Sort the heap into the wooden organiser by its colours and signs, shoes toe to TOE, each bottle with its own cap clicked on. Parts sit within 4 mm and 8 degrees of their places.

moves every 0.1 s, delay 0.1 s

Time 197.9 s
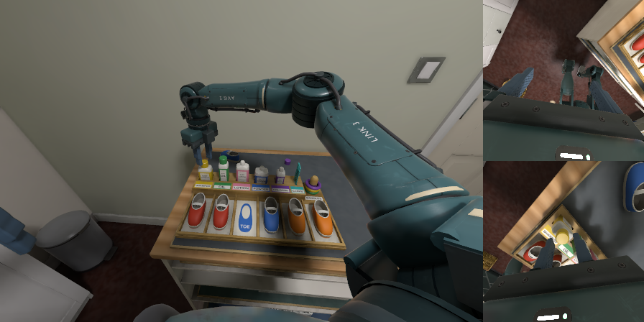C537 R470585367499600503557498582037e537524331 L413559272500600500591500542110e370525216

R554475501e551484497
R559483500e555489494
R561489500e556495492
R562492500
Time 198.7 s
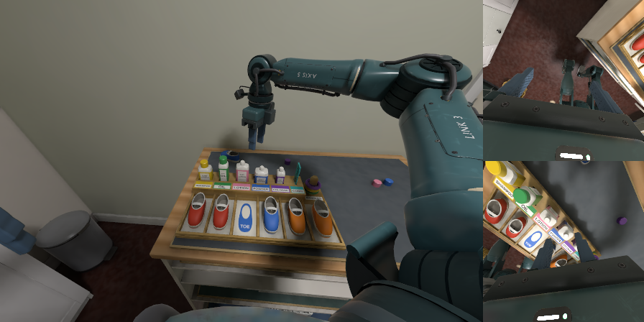C537 R517571367499600502557499582043e580520324 L413559272500600500591500542110e370525216

R563499500e541511477
R563500501
R562500501
R563502500
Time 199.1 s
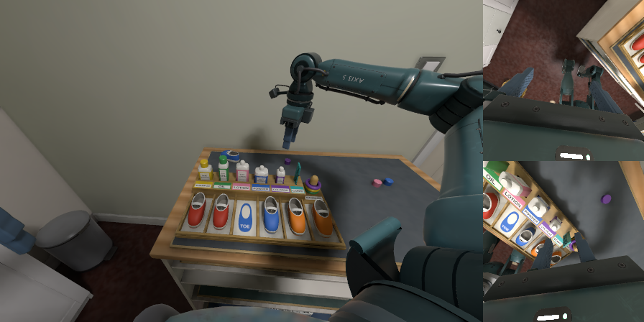C537 R544571366499600502557499582043e598525314 L413559272501600500591500542110e370525216

R563502500
R563504500500501499500
R562505501
R562507501
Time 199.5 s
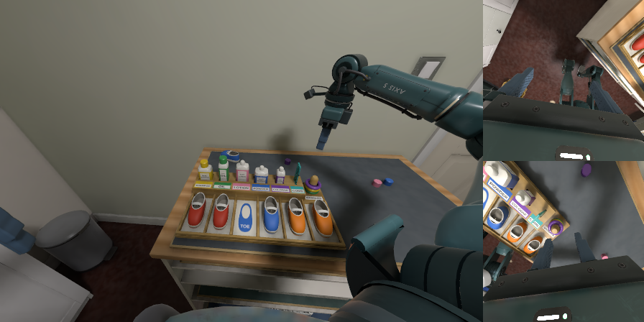C537 R574572365499600501558499582043e613537301 L413559272500600500591500542110e370525216

R563509501
R562511501
R561515500
R559518501
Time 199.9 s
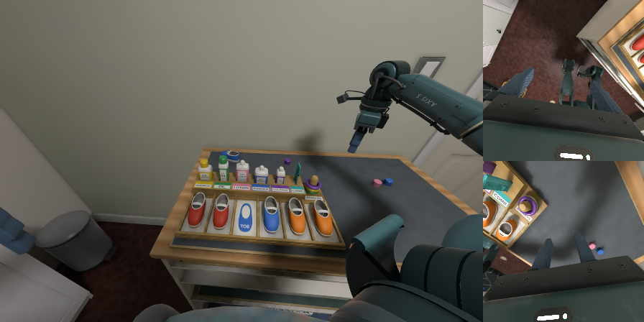C537 R598576365499600501558500582043e617542295 L413559272500600500591500542110e370525216

R557524501500500499500
R554530501
R548539501
R539545501
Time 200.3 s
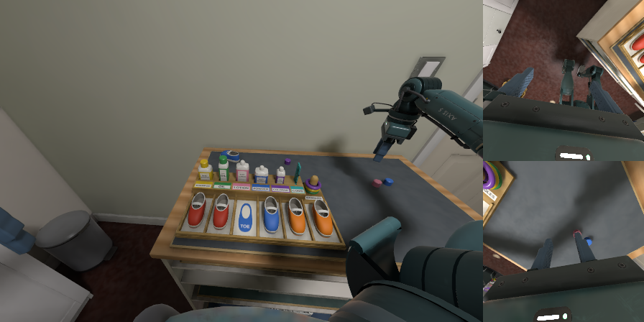C537 R622586364500600500558500582043e619546291 L413559272500600500591500542110e370525216

R527545501
R516539501
R508528501
R504517501
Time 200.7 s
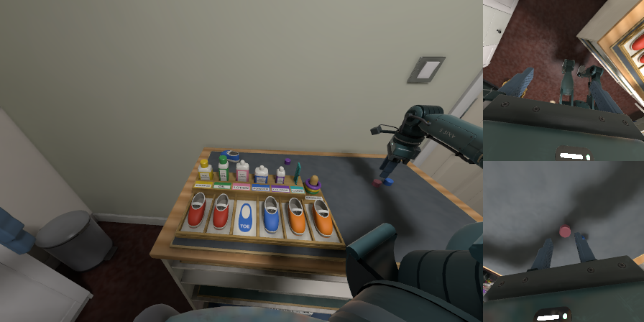C537 R635604363500600500557500582043e619547290 L413559272500600500591500542110e370525216

R501508501
hold
hold
hold
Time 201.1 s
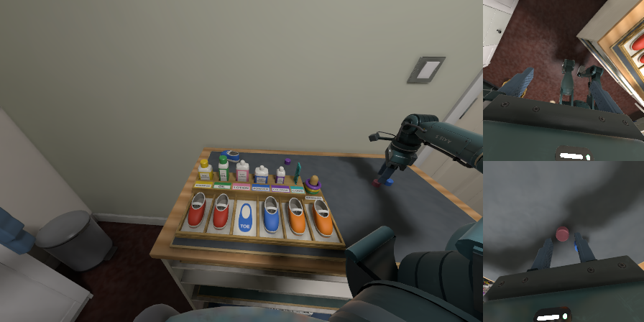C537 R636608364501600500557499582043e619547291 L413559272500600500591500542110e370525216

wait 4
R499500501
hold
R500500500
hold
R500503500
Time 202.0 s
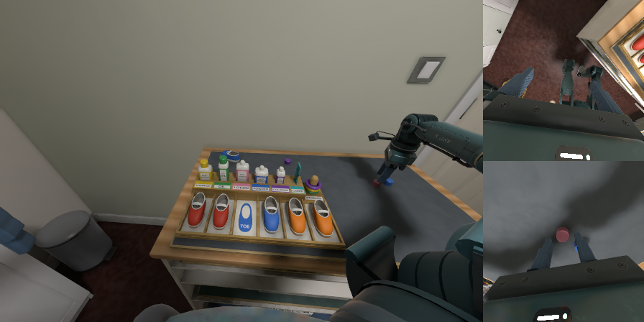C537 R636608364501600500557499582043e619547291 L413559272500600500591500542110e370525216

R500508500
R500513499
R500515499
R500513500
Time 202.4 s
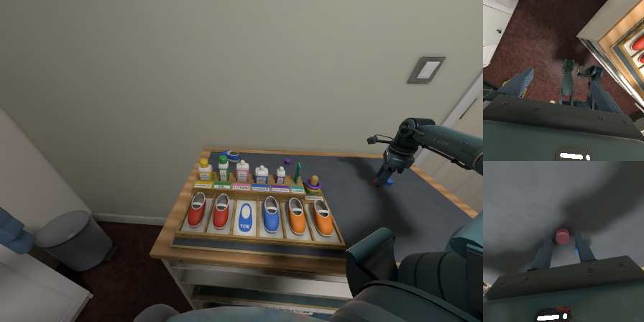C537 R636613364501600500557499582043e619547291 L413559272500600500591500542110e370525216

R500511500
R500507500
hold
hold
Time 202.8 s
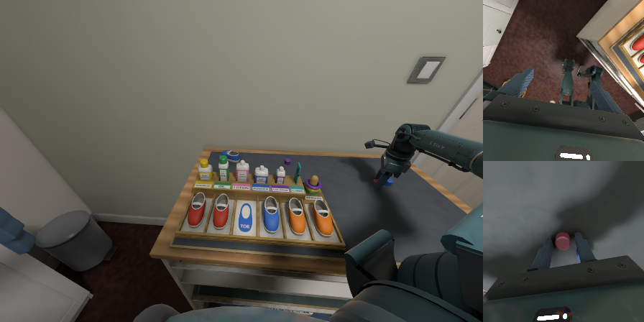C537 R636616364501600500557499582043e619547291 L413559272500600500591500542110e370525216

R500500500500500500460
R500500500500500500460
R500500500500500500460
hold
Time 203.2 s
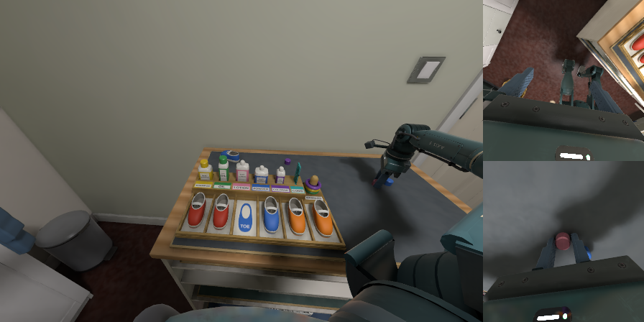C537 R636616364501600501557499582027e619547292 L413559272500600500591500542110e370525216

hold
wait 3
R500488500
R499473500
R493458500
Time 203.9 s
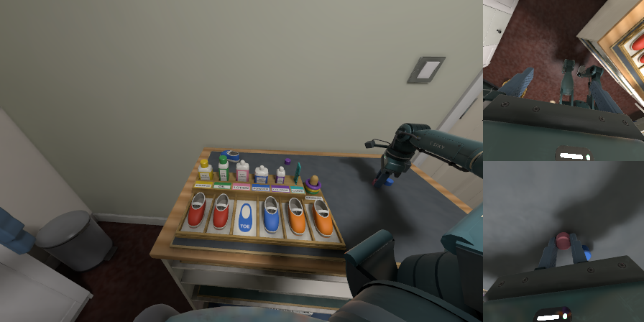C537 R636614364501600500557499582026e619547291 L413559272500600500591500542110e370525216

R485449499
R472448499
R459454499
R449464498
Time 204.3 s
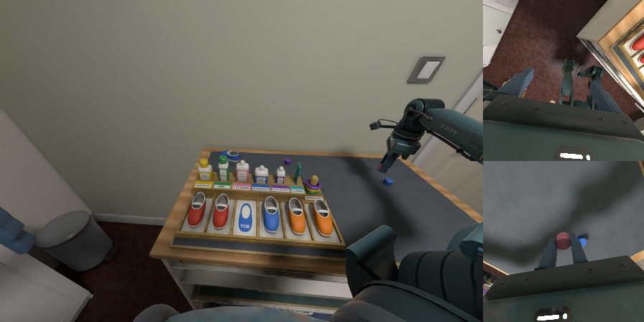C537 R629595364500600501558499582026e620547289 L413559272500600500591500542110e370525216

R442472498
R437479498
R436484499
R436489499
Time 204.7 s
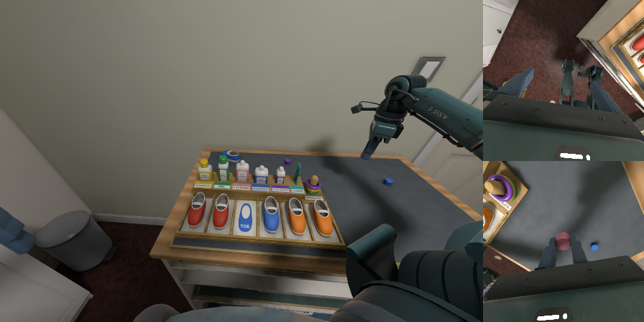C537 R605582364501600501558498582026e618545292 L413559272500600500591500542110e370525216

R434491498e488486519
R434494498e485483520
R434495498e482481523
R436496499
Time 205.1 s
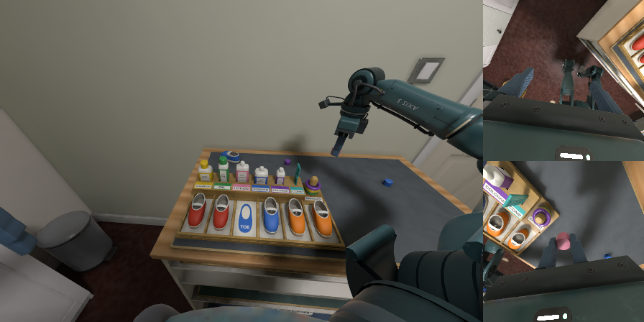C537 R578578364501600501558499582026e614540300 L413559272500600500591500542110e370525216

R435497498
R434499498
R434500498
R435501499e463482526
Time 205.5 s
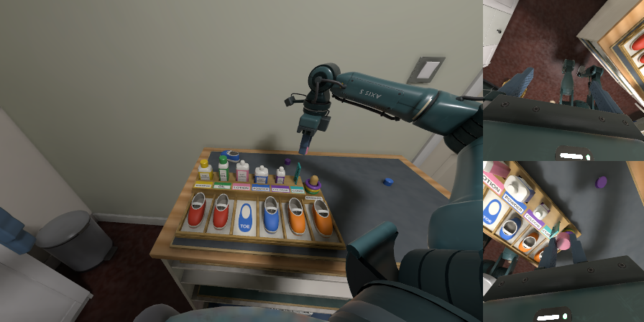C537 R550576364501600501558499582026e603532312 L413559272500600500591500542110e370525216

R435502499e458482525
R436503499
R437505498
R447507498
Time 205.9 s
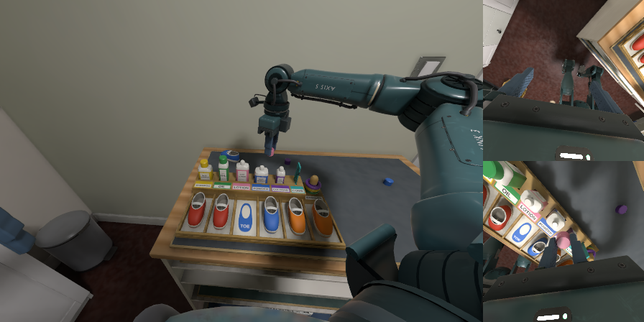C537 R522577364501600502558498582026e585525323 L413558272500600500591500542110e370525216

R460508499
R475507500
R487506500
hold
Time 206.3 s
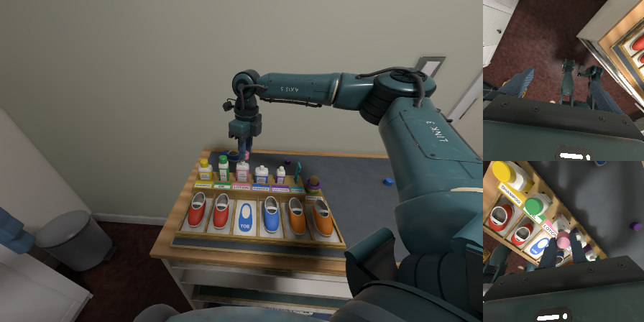C537 R504580364500600502558498582026e571524329 L413558272500600500591500542110e370525216

hold
hold
hold
hold
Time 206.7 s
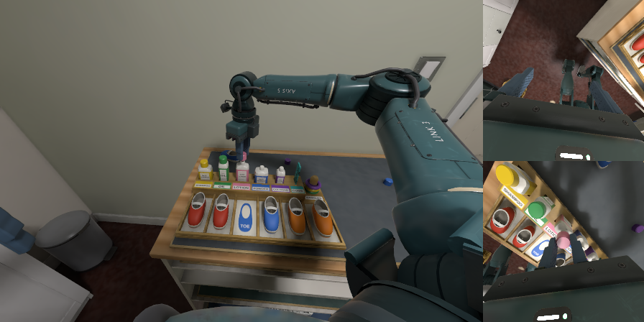C537 R503581364500600502558498582026e570524329 L413558272500600500591500542110e370525216

hold
R501500500
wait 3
R500503500
R500505500
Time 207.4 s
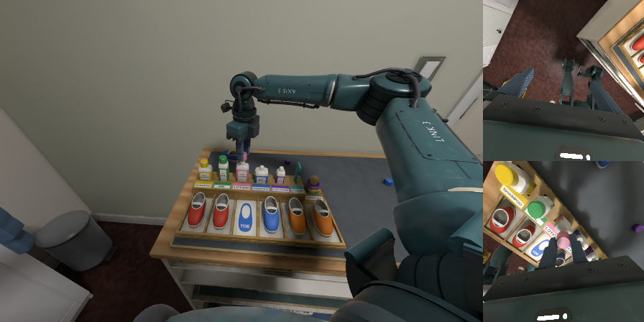C537 R503581364500600502558498582026e570524329 L413558272500600500591500542110e370525216

R500506500
R500506500
R500506500
R500505500
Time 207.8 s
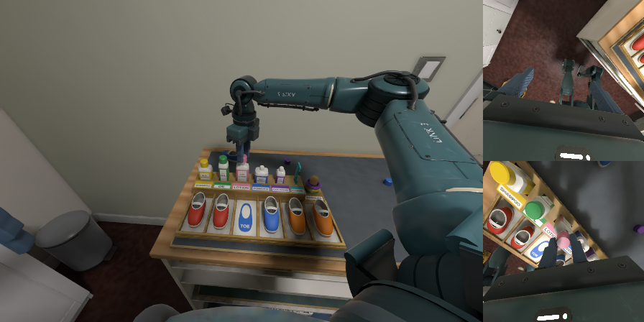C537 R503584364500600502558498582026e570526329 L413558272500600500591500542110e370525216

R500505500
R500506500
R500506500
R500504500
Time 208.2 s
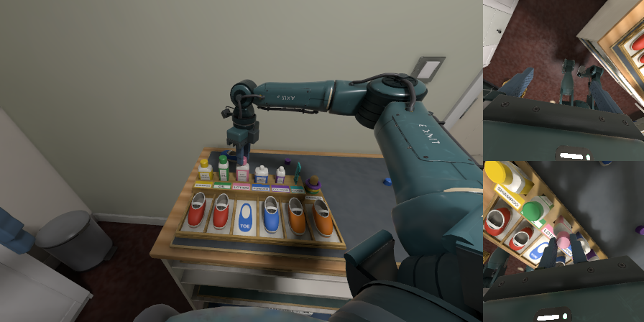C537 R503586364500600502558498582026e571526329 L413558272500600500591500542110e370525216

R500502500
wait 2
R501505500
R501509500
R501513499
